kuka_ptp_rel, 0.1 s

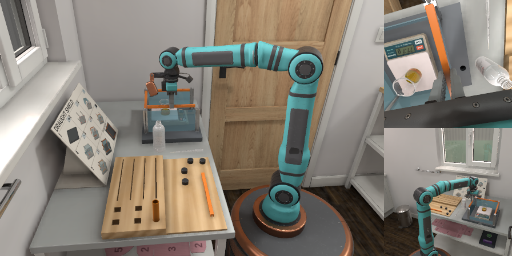R joints 0 -2 101 0 81 -26, 639 -3 968, -1 0 -100, -43 90 0, 11. Base. Camera 154 1159 1572, 27 -82 -50, -95 -33 2

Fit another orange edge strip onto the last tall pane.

PTP_REL {A1 -0.01, A2 0.01, A3 0.24, A4 0.00, A5 -0.25, A6 0.01}
GRIP(0.0)
